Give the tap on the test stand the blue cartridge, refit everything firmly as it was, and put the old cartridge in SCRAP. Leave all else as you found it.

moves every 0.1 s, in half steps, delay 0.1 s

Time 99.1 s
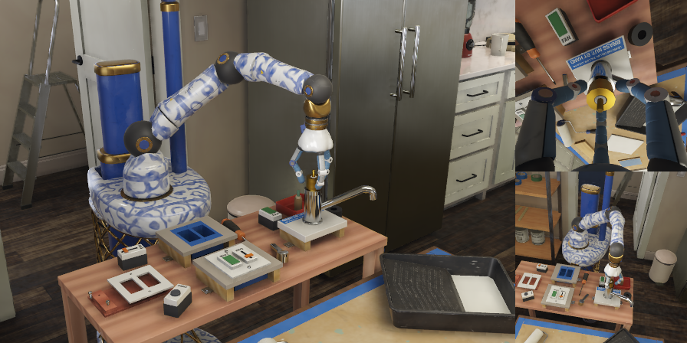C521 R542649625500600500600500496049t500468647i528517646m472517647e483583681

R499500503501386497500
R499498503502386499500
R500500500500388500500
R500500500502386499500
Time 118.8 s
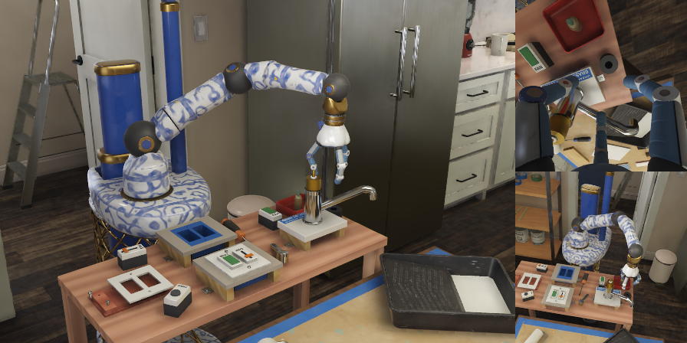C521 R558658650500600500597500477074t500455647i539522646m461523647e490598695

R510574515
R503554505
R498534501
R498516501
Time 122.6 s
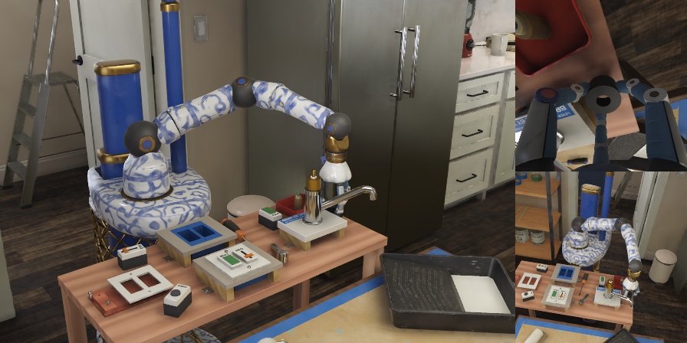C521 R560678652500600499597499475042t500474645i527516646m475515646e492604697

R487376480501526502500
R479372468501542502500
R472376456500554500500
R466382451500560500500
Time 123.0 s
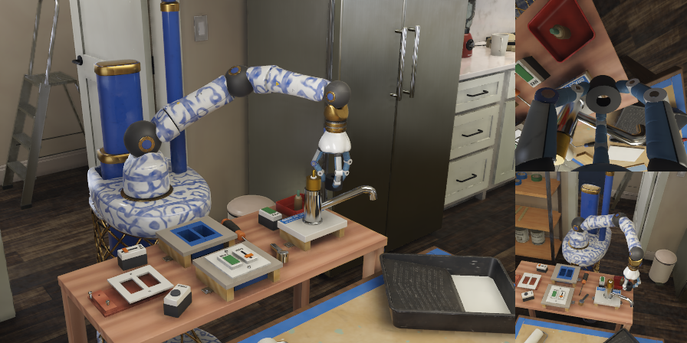C521 R556652647500600500588499453042t500474645i527516646m475515646e489594692

R461390444501564502500i461477473m539478473
R456416436501564502500
R452444429499562503500
R456478436498558501500
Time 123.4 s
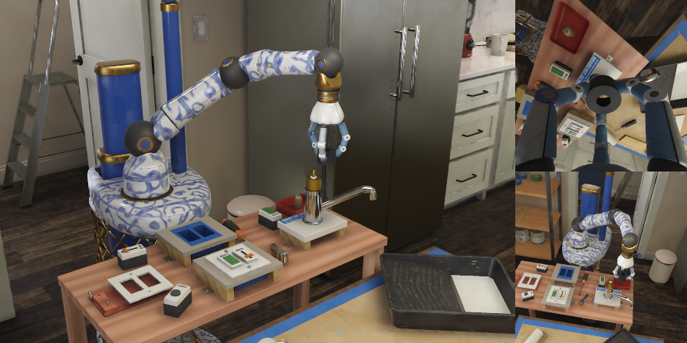C521 R546630633500600500554500416042t500474645i527516646m475515646e486588684

R468504450500550500500
R482516471500536500500
R492514488498522501500
R497508499498510501500
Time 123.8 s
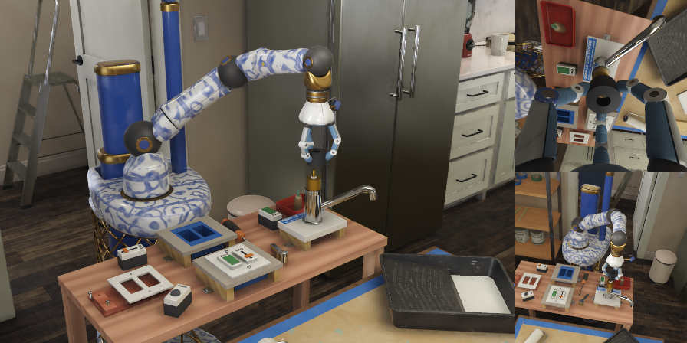C521 R542632626500600500528500404042t500474645i527516646m475515646e487588683

hold
hold
hold
hold
R500506500
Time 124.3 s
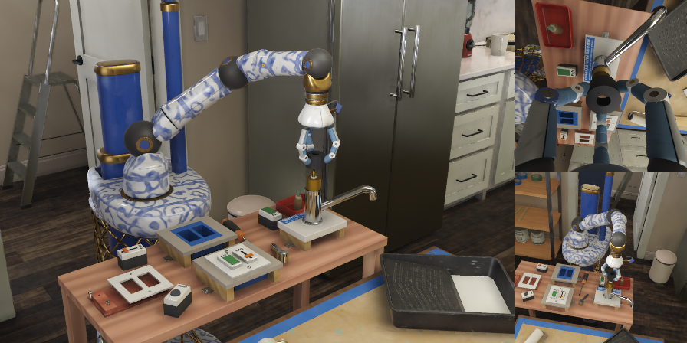C521 R542633626500600499527499404042t500474645i527516646m475515646e487589683

R498514501
R497526502
R497534502i460478472m539478472
R498534501
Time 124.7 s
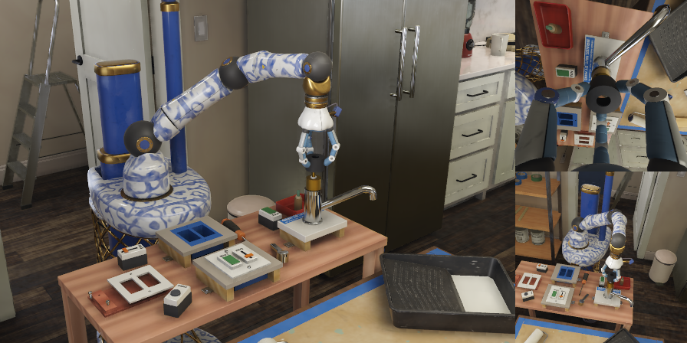C521 R541637626500600500527499404042t500474645i527516646m475515646e487590685

R498528501
R498518501
R500510500
hold
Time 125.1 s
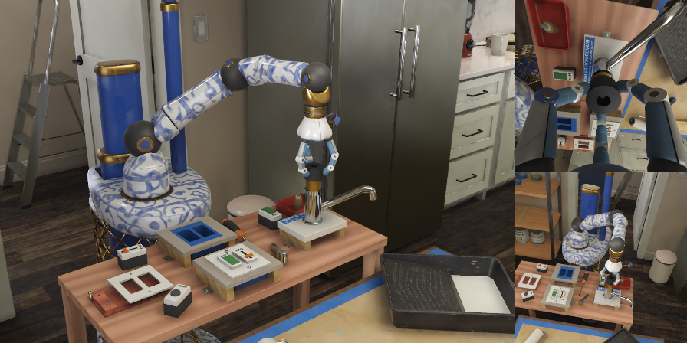C521 R541642626500600500527500404042t500474645i527517646m475515646e488591687

hold
hold
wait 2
R500508500
R500516500
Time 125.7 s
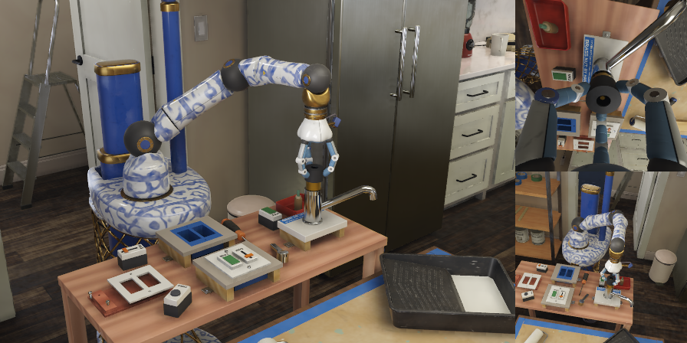C521 R541642626500600499527499404042t500474645i527517646m475515646e488591687

R500526500
R497530499
R497532499t500529485m540479472
R500528500
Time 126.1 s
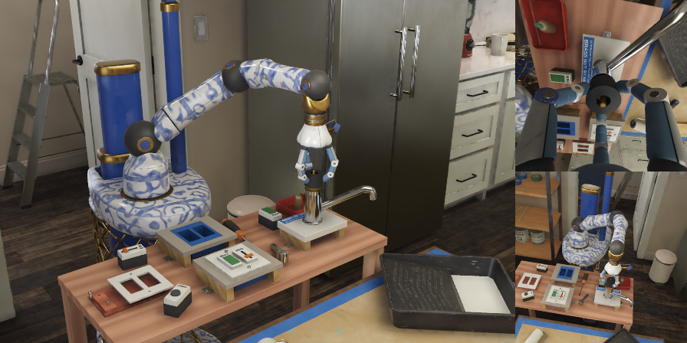C521 R541648626500600500527500404042t500474645i527516646m475515646e489593688

R500522500
R502526499t500530483i461477474m538477473
hold
hold
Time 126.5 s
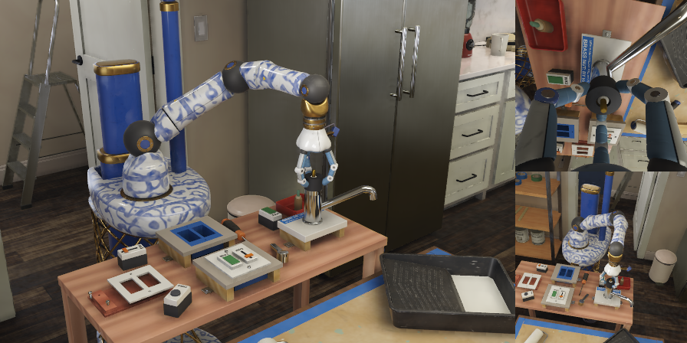C521 R541649626501600499527499404042t500473645i527516645m475515645e489593689

hold
R501528502
R501530502
R503532501501500502500
R502534499
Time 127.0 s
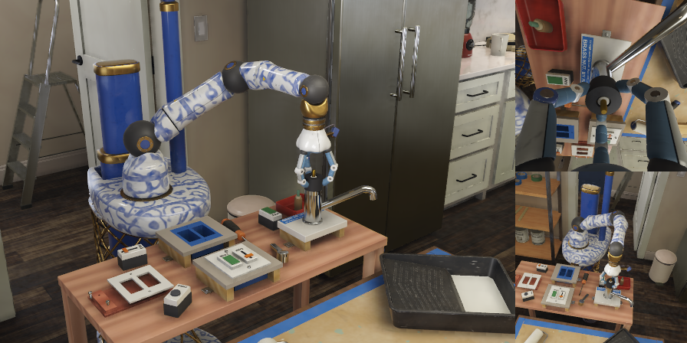C521 R541650626501600499527499404042t500474644i528516645m476515645e489593689

hold
hold
R502524499t500530485i461478476m537478475
R502514499
R502504499
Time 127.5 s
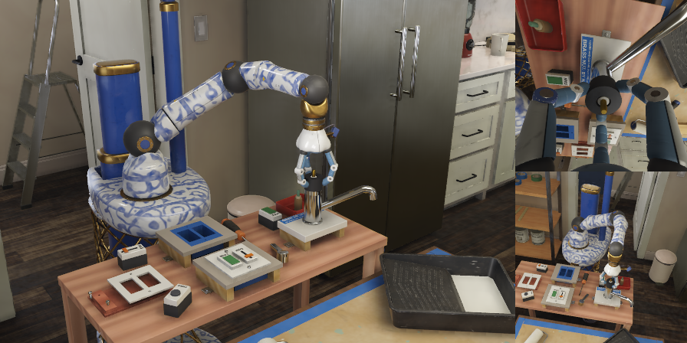C521 R541649626501600499527499404042t500473644i528515645m476514645e489593689

R502496499
R500496500
hold
hold
R500496500t500517494i478488491m521488490
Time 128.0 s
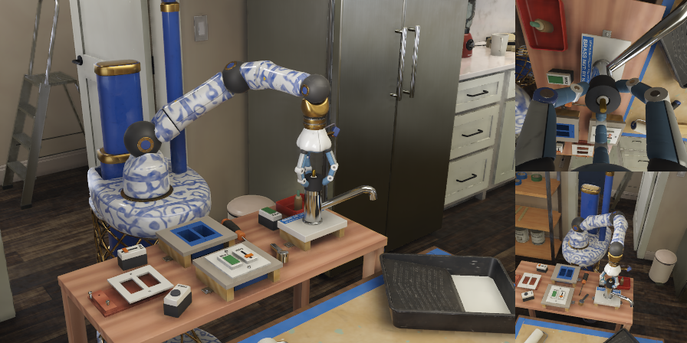C521 R541649626501600499527499404042t500473645i528515645m475514645e489593689

R500494500t500499500i499500500m501500500
Ri501500500m499500500
R501494502t500499500i501501500m499500500
R501492502t500499499i501501499m499500499
R500486500500504500500t500498499i501501499m499501499
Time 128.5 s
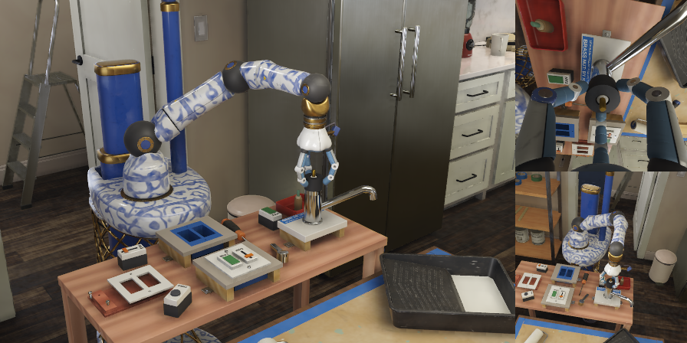C521 R541648626501600499527499404048t500470646i530516646m472516646e489593688

R497470499499510498500t500493500i505503500m494504499
R496454498496516498500t500492501m493505500
R487446484495528496500i503502501m495503501
R476450466495538496500t500497501
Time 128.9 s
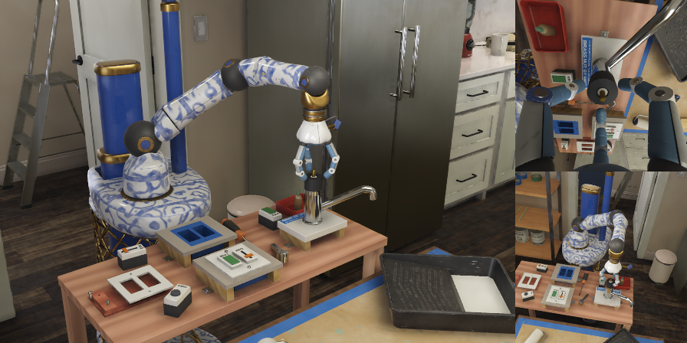C521 R541641626502600497518497402060t500463646i534519646m467519646e487590688

R460472442494548494500t500498501e501498490
R448500426491554494500
R441534416490560492500
R441562416490560492500
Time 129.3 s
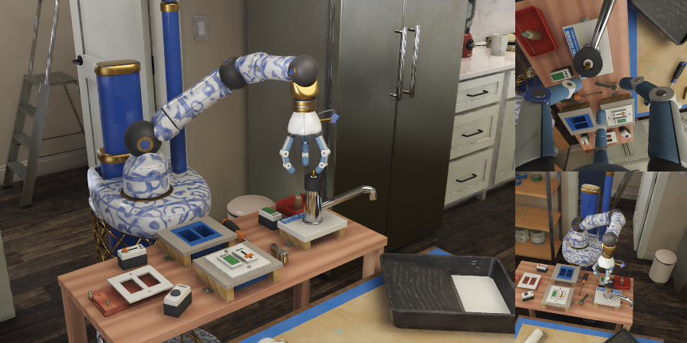C521 R530639610505599491476492403063t500460647i534519646m466520646e488591686

R446586423488560493500
R451598432490558495500
R460602445491554494500
R468600458491550494500e529564500
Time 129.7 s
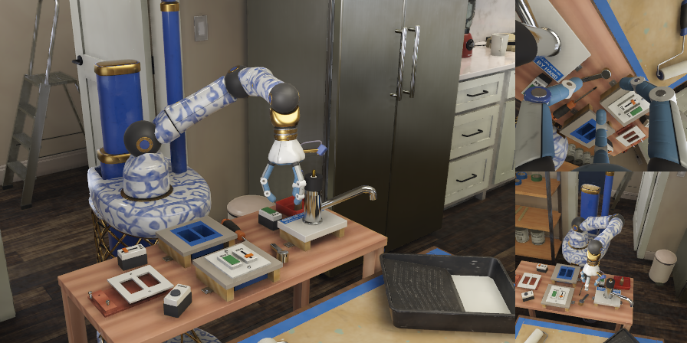C521 R521655597505599483442489420063t500460647i534519646m466520646e493600684

R480590477492540495500e522552505
R491576489493530497500e509524506
R496554498494520499500e503510505
R498534501497512499500e503512505
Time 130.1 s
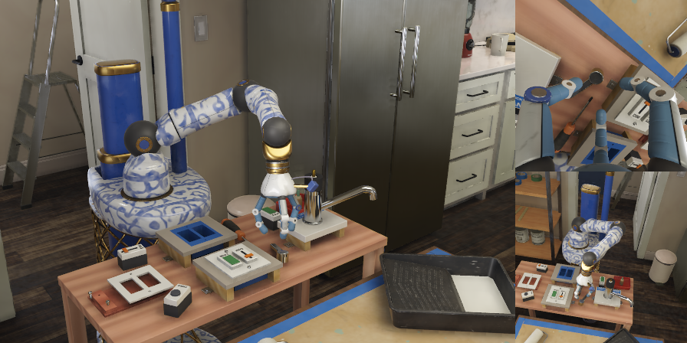C521 R517673592503598478422489439063t500460647i534519646m466520646e496607685

R500516500
hold
hold
hold
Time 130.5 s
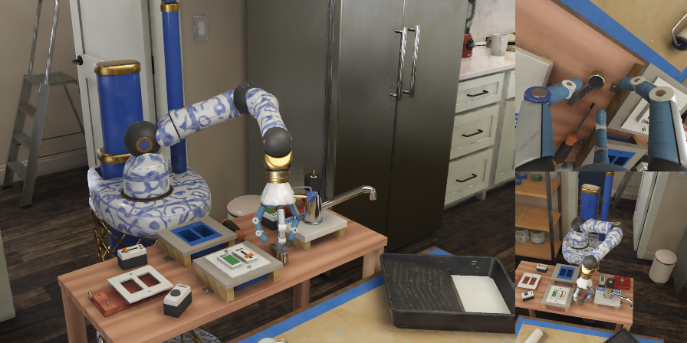C521 R517676592502597477420488441063t500460647i534519646m466520646e497608685

hold
R504506502500492500500t500505500i496498500m504498500
R507512503500484500500
R507524500499478498500t500505500m504498500
R508536497499476498500t500505500i496498500m504498500
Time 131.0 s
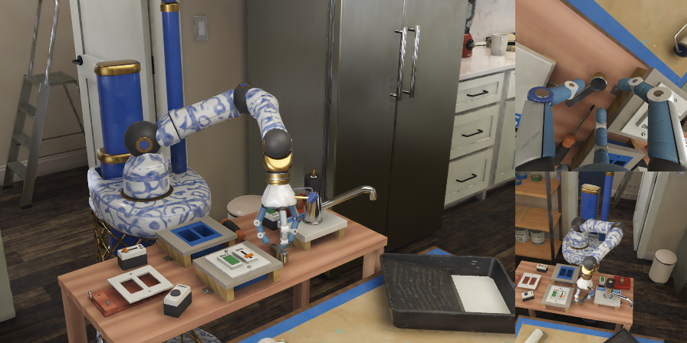C521 R519679592505597477426488434055t500465647i531518646m469518646e497608685

R507540496500482500500t500505500m504498500e501498487
R504536495t500505500i497498500m504498500e499490484
R502526496t500505500i497498500m504498500e499492487
R501514497t500505500i497498500m504498500e500500493
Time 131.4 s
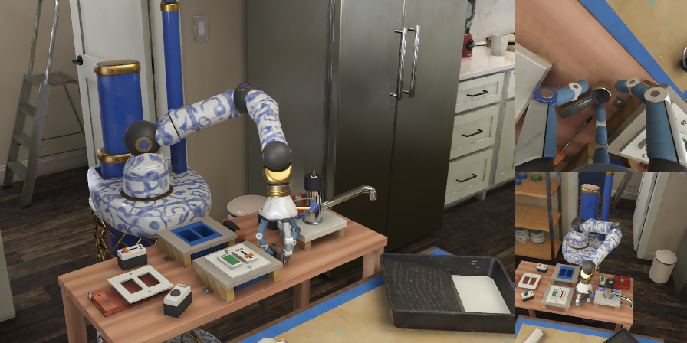C521 R520686591507597478431488428044t500471647i527516646m474516646e497607682

R499506498t500505500i497498500m504498500
Rt500505500i497498500m504498500
R500500500t500505500i497498500m504497500
Rt500505500i497498500m504497500
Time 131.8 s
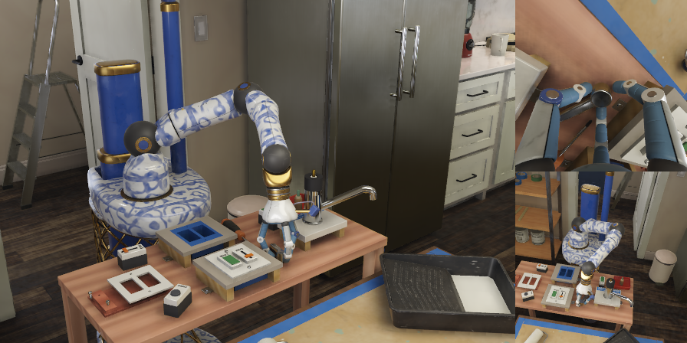C521 R520687591507597478431488428034t500478647i524513646m478513646e497608682

Rt500505500i497498501m504497500
Rt500505500i497498501m504498500
Rt500500499i496498500m499500500
Ri495498500
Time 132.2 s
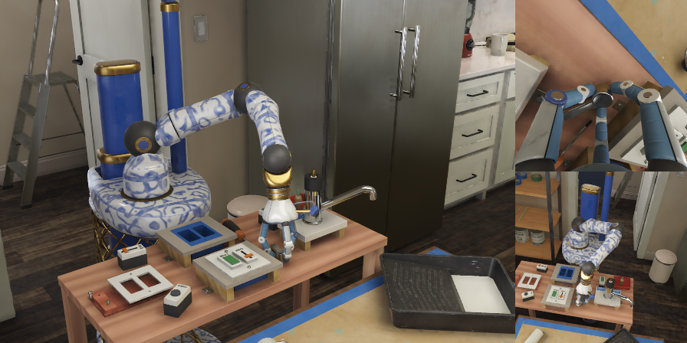C521 R520687591507597478431488428028t500481647i520511647m480512647e497608682

Rt500502499i498500499m502498499
Rt500515494i485491492m519489491
Rt500524488i474485483m530483481
Rt500525486i472483481m531482479
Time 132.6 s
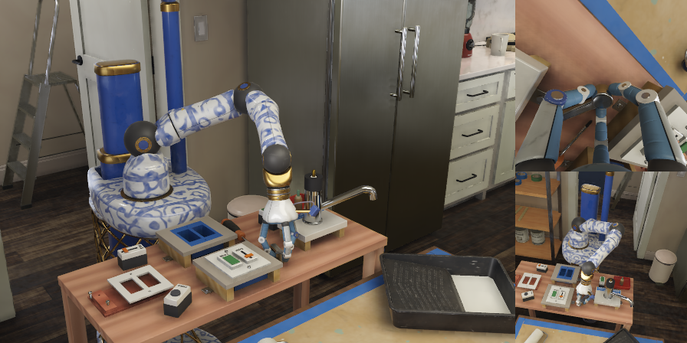C521 R520687591507597478431488428024t500483646i518510646m481511646e497608682

Ri472484481m531482479
Rm531481478
Rt500524486i471484480m532481477
Rt500525485i471483479m532480476
R500498500t500526485i470483478m533480476
R500492500t500526484i469482477m534479474
R500480500t500527484
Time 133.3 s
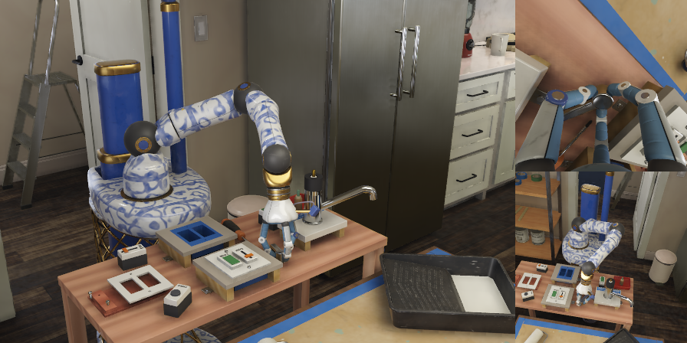C521 R520687591507597478431488428022t500484646i517510645m481512646e497607682

R500458500t500527483i468482476m535478473
R502434503500498500500t500528483i467482475m536478472
R506410510503496501500t500529481i466481473m537477469
R513394520506492501500t500530480i465480471m538476467
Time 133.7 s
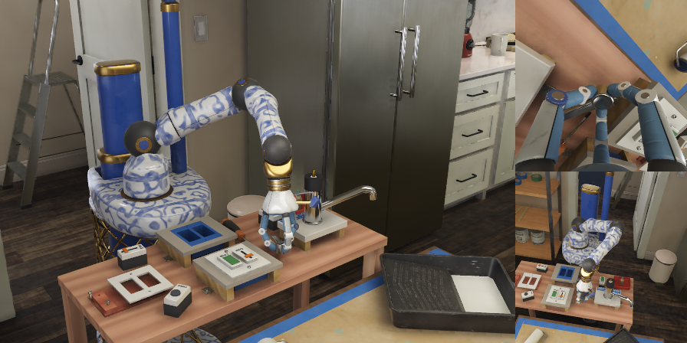C521 R520677592507597478432488428022t500484646i517510645m481512646e494601683

R522388534508488505500
R529390545510484505500i465480472
R537392554513482506500
R542396561514480507500
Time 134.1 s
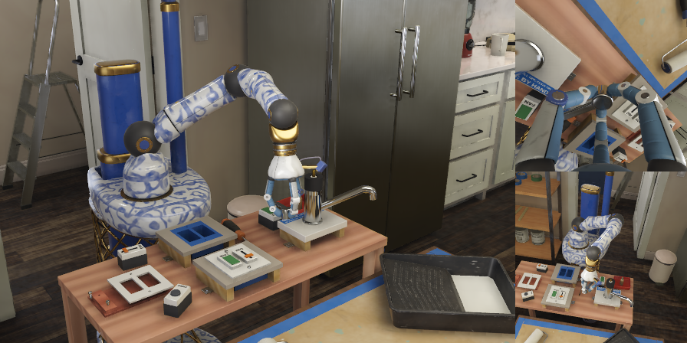C521 R525653599506599484439491421022t500484645i517510645m481511646e488591684

R546406568514478507500
R548420574514478507500
R548444574513480506500
R545470571513484506500
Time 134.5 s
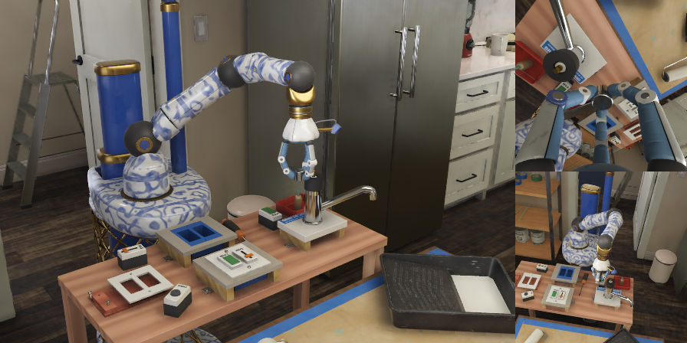C521 R534635614502600493452495412022t500484645i517510645m481511646e486587683

R538492556509488503500
R529508541508490502500
R515514524
R505512508
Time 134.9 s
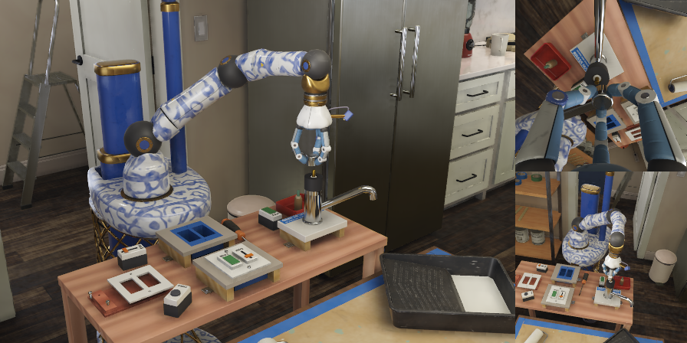C521 R541634625500600499460499408022t500484645i517510645m481511646e486588683

hold
hold
R498500501
hold
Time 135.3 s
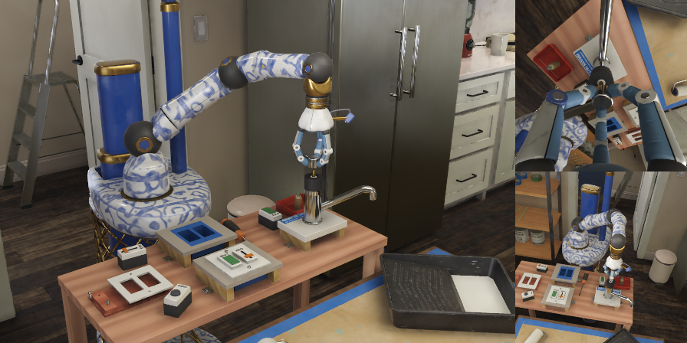C521 R542635626500600500460500408022t500484645i517510645m481511646e487588683

hold
hold
R501504502500496500500
R501510502500492500500
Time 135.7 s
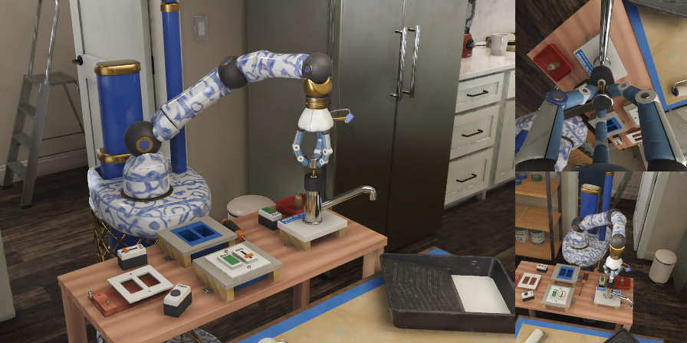C521 R542635626500600500461500408022t500484645i517510645m481511646e487588684

R501514502500490500500
R501516502500492500500t499530480i465481473
R501514502500494500500
R500510500
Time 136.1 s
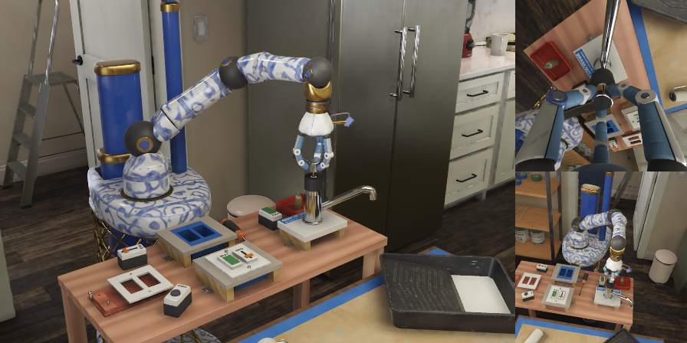C521 R542639626500600500467500406022t500484645i517510645m481511646e487589685

Rt499530480
Rt499530480
Rt499530480m539477467
Rt499530480
Rt499530480
R500504500t499530481
R498508501t499530481i466481474
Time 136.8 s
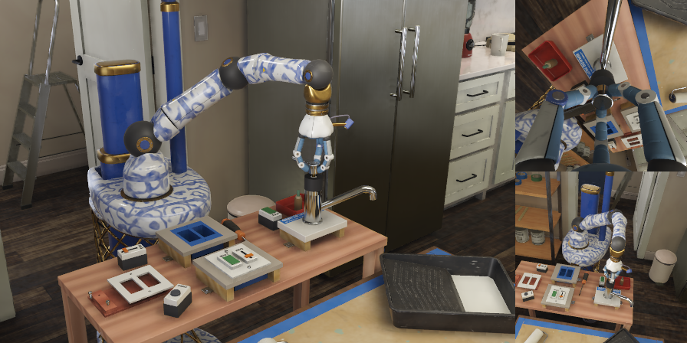C521 R542640626500600500467500406022t500484645i517510645m481511646e487589685

R498514501t499530481
R500518500t499529481
R500516500t499529481
R500518500t499530481
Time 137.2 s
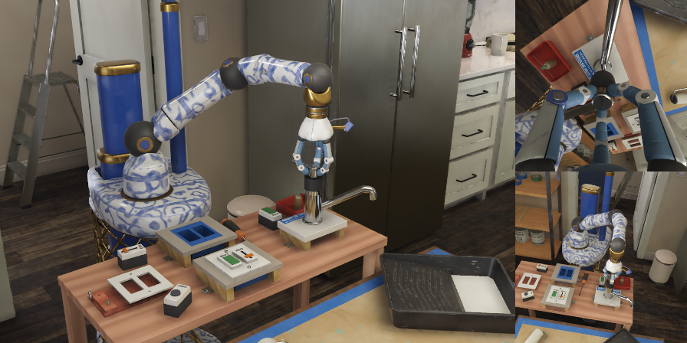C521 R542642626500600500467500406022t500484645i517510645m481511646e487590686

Rt499530481
Rt500530480i464480471m538477470
hold
hold
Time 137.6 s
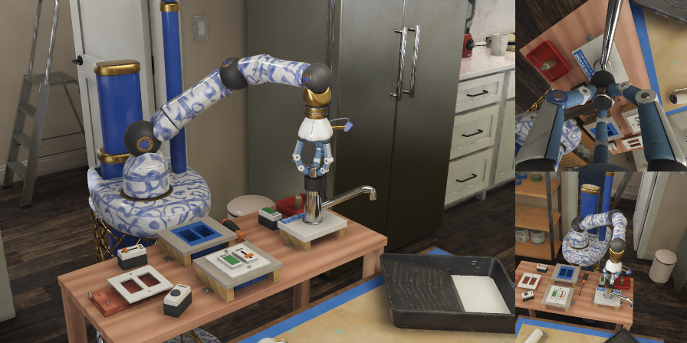C521 R542642626501600500467500406022t500484645i517509645m482512645e487590686

R500520500
R500524500
R502526499
R500526500
hold
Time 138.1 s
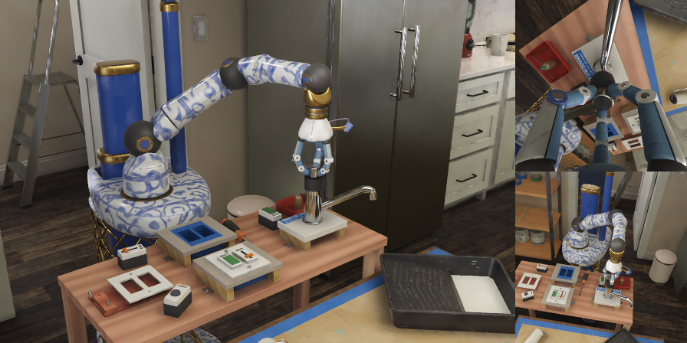C521 R542642626501600499467500406022t500485645i517509645m482512645e487590686

hold
R500518500
R500510500
R500504500
R499496498
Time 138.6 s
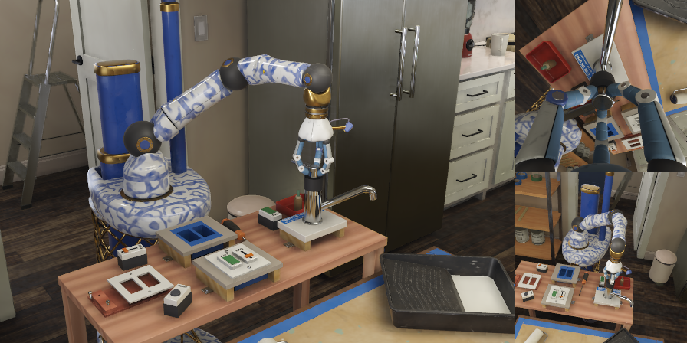C521 R542642626500600500467500406022t500485645i517509645m482512646e487590686

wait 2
R500498500t500524486i471484480m531482479
R500500500t500508496i489494495m512493495
Rt500499500i500500501m500500501
R500498500t500499500i501500500m499500500
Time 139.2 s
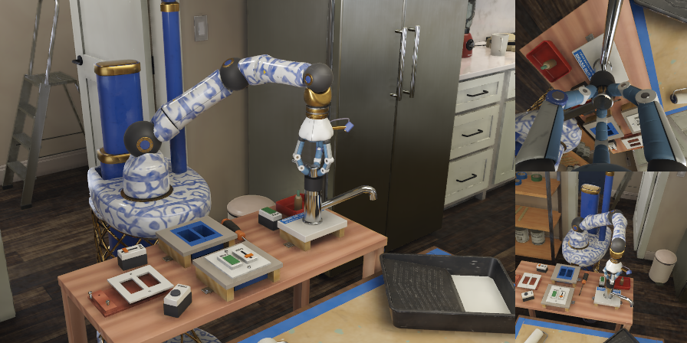C521 R542642626500600500467500406024t500483646i518510646m481512646e487590685

R500496500t500499499i501500499m499501499
R500490500t500499499i501501499m499501499
R497476499501500497500t500493500i504503500m496502500
R494462499501500494500t500485500i511507500m490505500
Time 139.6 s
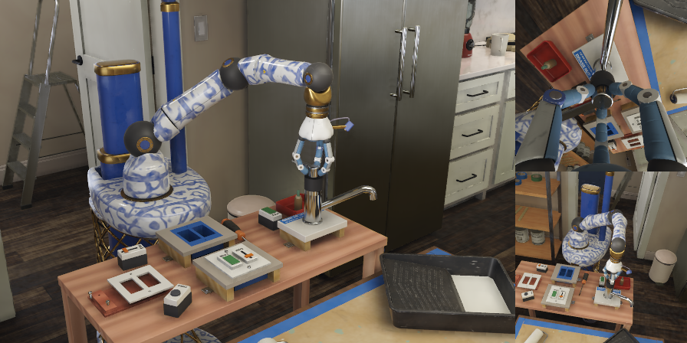C521 R542640626500600500467500406030t500480646i520511646m478514646e487589685

R492446498503500486500t500482501i515509501m486507500
R486436497507500474500t500482501i516510501m484508500e467458507
R475430495510500460500t500483500i516509500m484509500
R469432492512500449500t500482500i516509500m484509500
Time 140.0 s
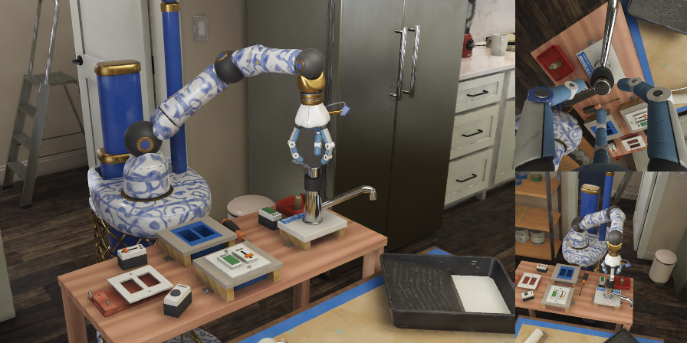C521 R540628626514599504467508406067t500459647i536521647m463521647e479580687

R466438491514500441500t500486500i513507500m488507500
R465444489515500438500i507504500m494504500
R467456490515502445500
R473466491513502454500
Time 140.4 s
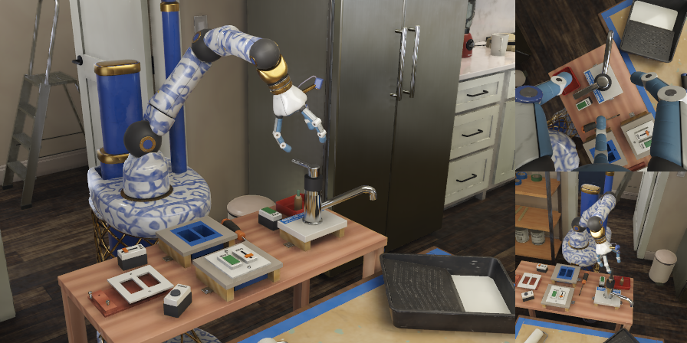C521 R534615624554583513476530408098t500443647i550528647m450529647e460565687

R481478493509500466500t500499500
R488486496505500478500
R494494499
hold
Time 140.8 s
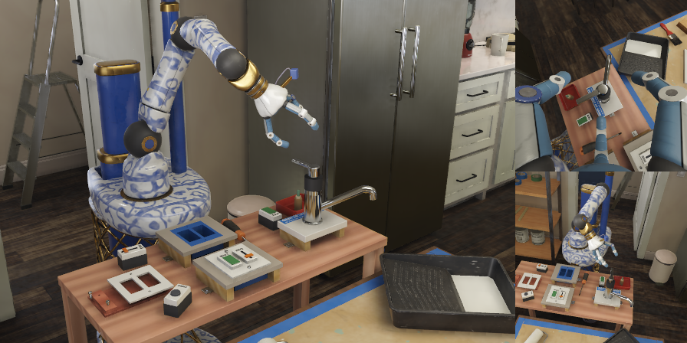C521 R531611623571568517483540410099t500442647i550529647m450529647e452560686

hold
hold
hold
hold
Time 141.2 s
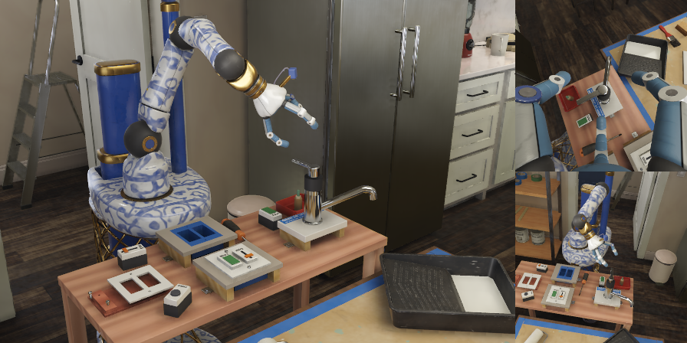C521 R531611623571568517483540410099t500442647i550529647m450529647e452560686

hold
hold
hold
hold
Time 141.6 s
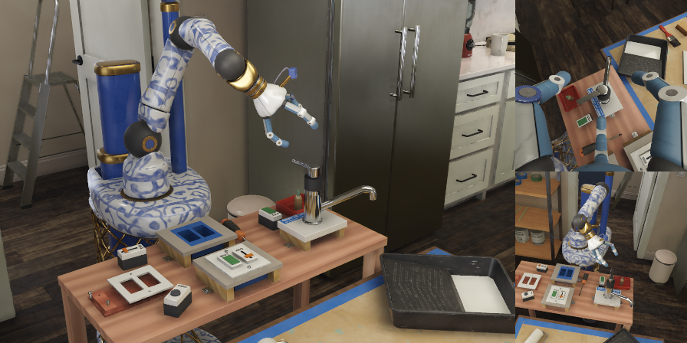C521 R531611623571568517483540410099t500442647i550529647m450529647e452560686

done
